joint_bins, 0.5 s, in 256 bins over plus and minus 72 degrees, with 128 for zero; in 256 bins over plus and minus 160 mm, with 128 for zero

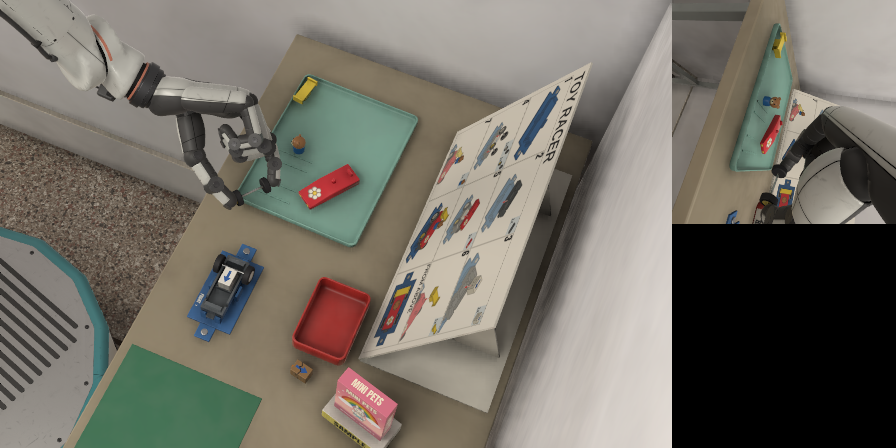R joints 29 23 134 63 -54 -72, 440 -413 72, -28 -78 -57, 94 -34 0, 30, tips 21 30 177, 21 103 178, 9 62 100, -14 58 89, -30 56 80. Torso joints 460. Camera -96 -945 1328, 40 28 -88, 64 -77 5

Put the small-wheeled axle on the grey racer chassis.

134 136 109 192 108 111 50 128 128 128 128 128 128 128 128 128 128 128 128 128 128 128 128
